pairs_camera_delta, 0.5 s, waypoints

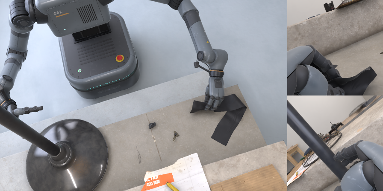R -436 105 1211, 99 10 2, -8 87 -49, 96, tips 17 -13 122, 29 106 124, 6 107 125, -18 107 121. L 289 47 1349, -17 75 64, -14 -66 74, 5, tips 17 -36 123, 25 -59 126, 6 -56 124, -13 -42 59. Camera 1302, -12 -42 -90

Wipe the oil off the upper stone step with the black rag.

R: position x=+0 y=+0 z=+0 | L: position x=+0 y=+0 z=+0 grip=+57 thumb thumb_x=-1 thumb_y=+29 thumb_z=+0 index index_x=+3 index_y=-26 index_z=-1 middle middle_x=+0 middle_y=-31 middle_z=+1 ring ring_x=+0 ring_y=+2 ring_z=+7
